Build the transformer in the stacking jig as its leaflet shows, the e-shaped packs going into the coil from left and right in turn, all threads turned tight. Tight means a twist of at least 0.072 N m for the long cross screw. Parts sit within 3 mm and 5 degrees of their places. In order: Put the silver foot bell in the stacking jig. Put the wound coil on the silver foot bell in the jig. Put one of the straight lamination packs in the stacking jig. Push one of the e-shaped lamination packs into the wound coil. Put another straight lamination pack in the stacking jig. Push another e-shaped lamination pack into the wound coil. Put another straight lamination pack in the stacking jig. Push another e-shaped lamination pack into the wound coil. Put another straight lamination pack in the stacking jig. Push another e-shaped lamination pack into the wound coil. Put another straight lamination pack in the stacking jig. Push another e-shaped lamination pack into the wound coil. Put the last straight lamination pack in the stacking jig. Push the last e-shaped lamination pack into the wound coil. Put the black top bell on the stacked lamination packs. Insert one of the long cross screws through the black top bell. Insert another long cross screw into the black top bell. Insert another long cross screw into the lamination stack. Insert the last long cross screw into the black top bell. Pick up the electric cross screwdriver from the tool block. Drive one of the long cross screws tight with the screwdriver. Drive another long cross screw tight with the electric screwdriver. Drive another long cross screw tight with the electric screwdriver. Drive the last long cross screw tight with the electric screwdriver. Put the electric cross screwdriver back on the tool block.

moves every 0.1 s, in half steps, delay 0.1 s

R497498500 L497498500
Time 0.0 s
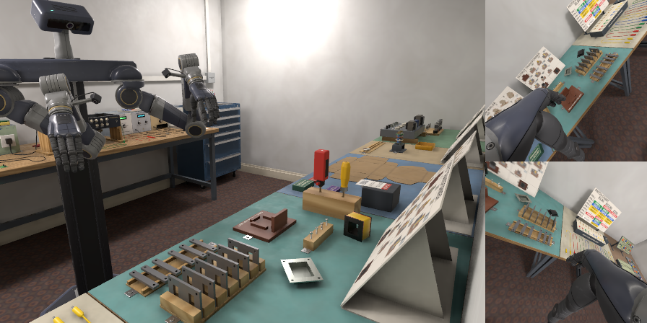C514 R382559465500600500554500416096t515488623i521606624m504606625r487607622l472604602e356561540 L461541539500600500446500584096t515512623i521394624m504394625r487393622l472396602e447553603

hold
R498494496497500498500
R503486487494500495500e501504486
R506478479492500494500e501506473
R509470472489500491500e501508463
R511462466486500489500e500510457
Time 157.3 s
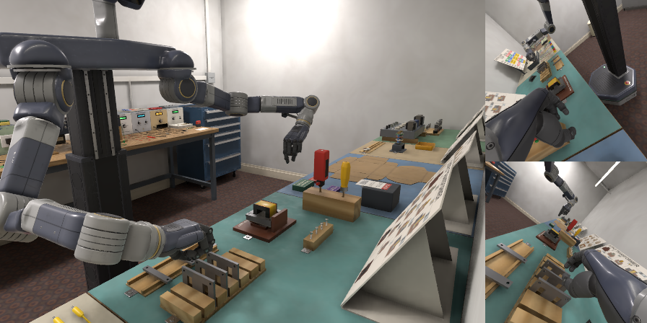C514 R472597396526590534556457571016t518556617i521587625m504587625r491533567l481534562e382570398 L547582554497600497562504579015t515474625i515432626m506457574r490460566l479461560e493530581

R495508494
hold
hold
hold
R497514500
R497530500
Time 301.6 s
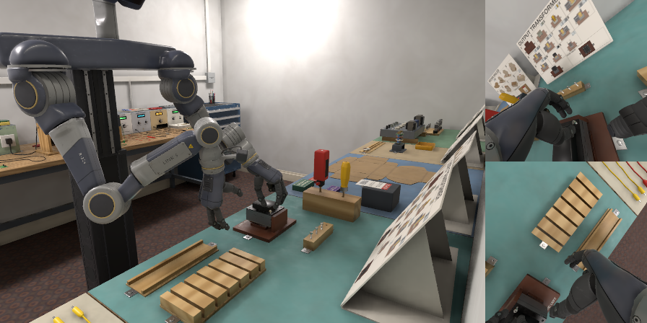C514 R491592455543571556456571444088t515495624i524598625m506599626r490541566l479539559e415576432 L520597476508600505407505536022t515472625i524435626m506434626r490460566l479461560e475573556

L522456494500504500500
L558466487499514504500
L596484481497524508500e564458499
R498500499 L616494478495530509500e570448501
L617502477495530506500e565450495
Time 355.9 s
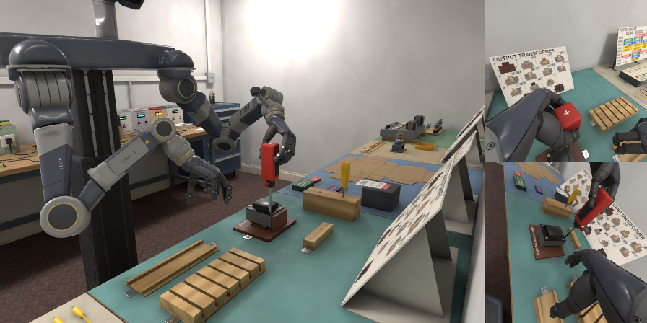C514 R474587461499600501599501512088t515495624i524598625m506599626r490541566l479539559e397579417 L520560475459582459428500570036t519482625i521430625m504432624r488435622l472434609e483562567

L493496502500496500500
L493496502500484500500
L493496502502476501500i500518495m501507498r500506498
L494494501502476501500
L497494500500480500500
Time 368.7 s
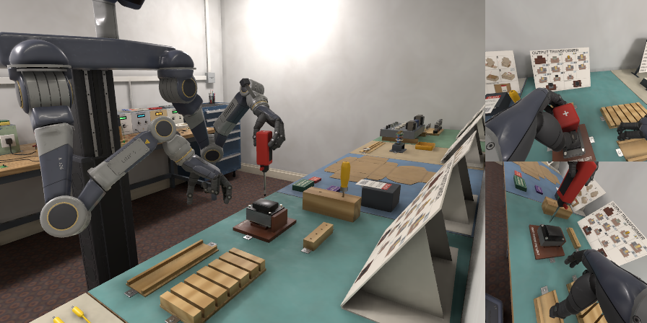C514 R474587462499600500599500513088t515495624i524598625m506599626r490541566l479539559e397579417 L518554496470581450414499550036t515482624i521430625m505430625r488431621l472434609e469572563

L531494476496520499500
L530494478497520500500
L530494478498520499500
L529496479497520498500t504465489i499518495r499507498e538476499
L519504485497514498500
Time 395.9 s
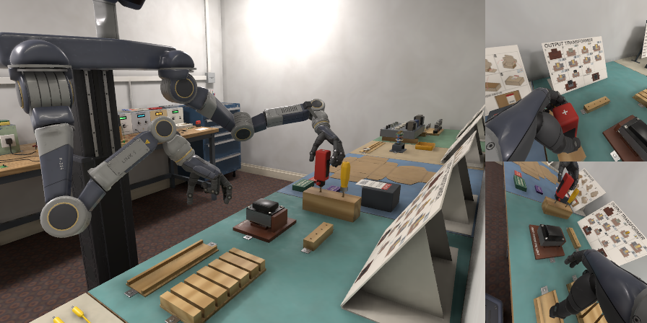C514 R474587462499600500599500512088t515495624i524598625m506599626r490541566l479539559e397579417 L570575520460581457429502571066t515494624i521412626m504412625r487412621l472410609e498550562

L497450500e507478511
L497440500e511476509
L491434495e507480508
L477430490
L453438486500498500500
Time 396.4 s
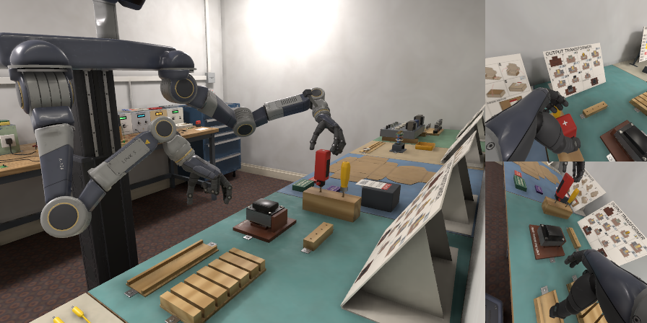C514 R474587462499600500599501512088t515495624i524598625m506599626r490541566l479539559e397579417 L569562520461581457429503571066t515494624i521412626m504412625r487412621l472410609e499546565

L420454486
L400474488
L396488490
L411496494499502502500e449540511
L436500498
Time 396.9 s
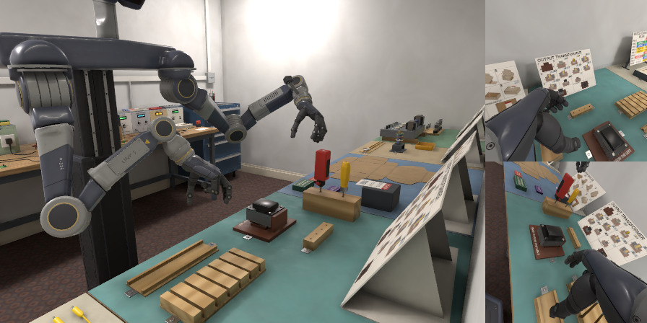C514 R474587462499600500599501513088t515495624i524598625m506599626r490541566l479539559e397579417 L549552517462582457428503570066t515494624i521412626m504412625r487412621l472410609e489555569

L463502499
L483502499
hold
hold
hold
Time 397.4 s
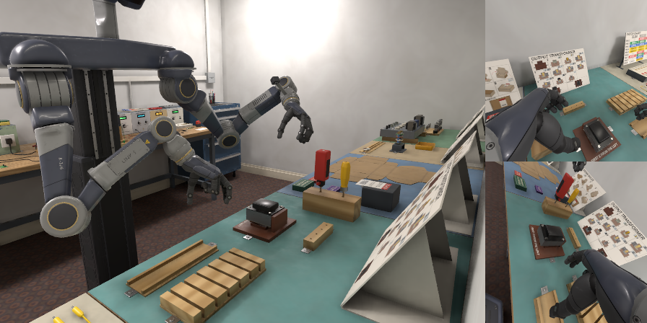C514 R474587462499600500599501512088t515495624i524598625m506599626r490541566l479539559e397579417 L540552516461581457429503570066t515494624i521412626m504412625r487412621l472410609e483559570

hold
hold
hold
hold
hold
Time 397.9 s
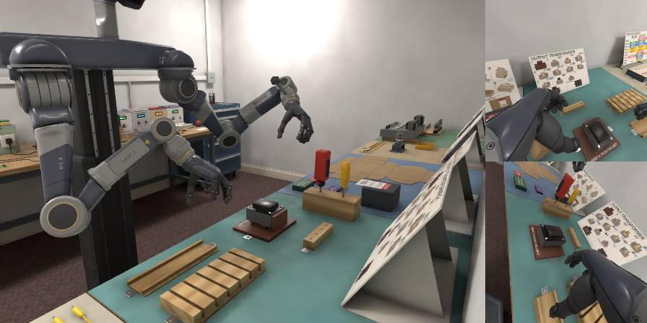C514 R474587462499600500599500512088t515495624i524598625m506599626r490541566l479539559e397579417 L540552516460581457429502570066t515494624i521412626m504412625r487412621l472410609e483559570

hold
hold
hold
hold
hold
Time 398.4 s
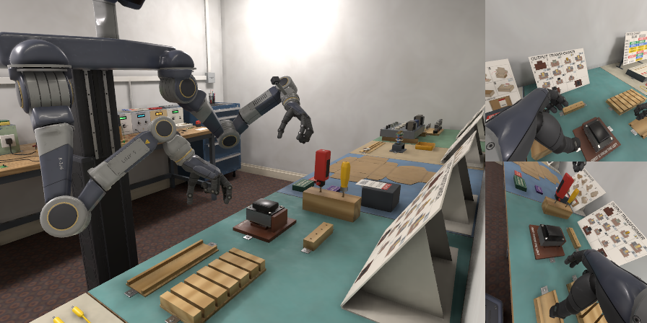C514 R474587462499600500599501512088t515495624i524598625m506599626r490541566l479539559e397579417 L540552516460581457429502570066t515494624i521412626m504412625r487412621l472410609e483559570

done
